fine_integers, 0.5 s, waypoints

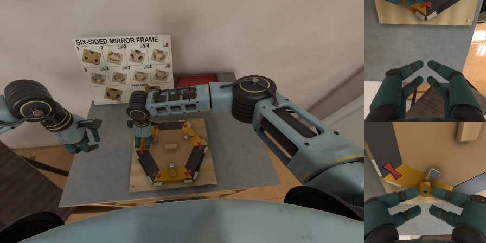R 396 132 38, 1 15 -99, -100 5 0, 18, tips 18 -17 108, 19 18 108, -19 14 107, -19 -15 107. L 340 290 140, 0 0 -100, -100 -1 0, 7, tips 19 12 131, 19 -11 131, -19 -12 131, -19 11 131. Base. Head -5 58. Camera 121 -4 587, 53 -5 -85, -9 -100 0
39583,13216,3830,-20830,21922,1584,1831,1845,-1683,10779,1857,1768,10772,-1857,1435,10701,-1857,-1477,10700,34033,29032,14018,22350,-22062,56,697,1863,1194,13135,1857,-1123,13077,-1857,-1156,13082,-1857,1119,13095,0,0,0,-882,10118

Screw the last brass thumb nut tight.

41513,11562,3633,-3742,29659,266,336,1847,-1516,10720,1857,1485,10690,-1857,1368,10696,-1857,-1410,10696,34049,29036,14018,22352,-22063,53,726,1862,1190,13138,1857,-1160,13090,-1857,-1192,13095,-1857,1156,13108,0,6,-2,-880,10118
